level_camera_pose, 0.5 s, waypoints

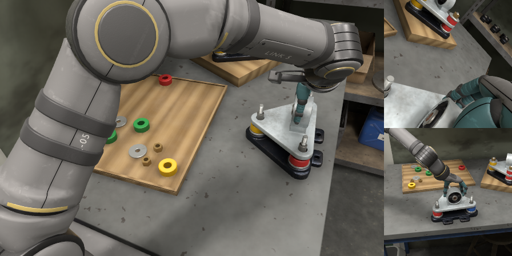R 207 408 500, -5 100 1, 31 0 95, 61, tips 16 2 106, 20 76 107, 2 76 106. Base. Camera 516, -4 67 74, 100 6 0
R552602375495600501531500595061t500500500i500500500m500500500 B500500500

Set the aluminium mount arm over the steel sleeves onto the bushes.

R552603375496600502531500595063t500498500i500502500m500502500
